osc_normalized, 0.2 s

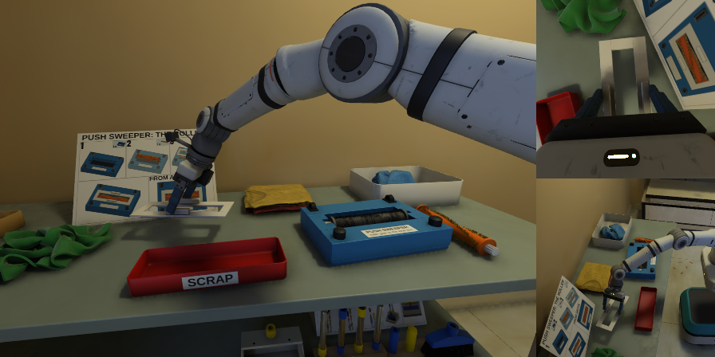R 737 457 96, 17 47 -87, 94 -35 0, 83. Base. Camera 107 379 316, 93 -24 -27, -26 -97 -3

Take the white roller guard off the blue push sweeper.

[0.003, 0.009, -0.187, 0.000, 0.000, 0.000, -0.33, 0.000, 0.000, 0.000]
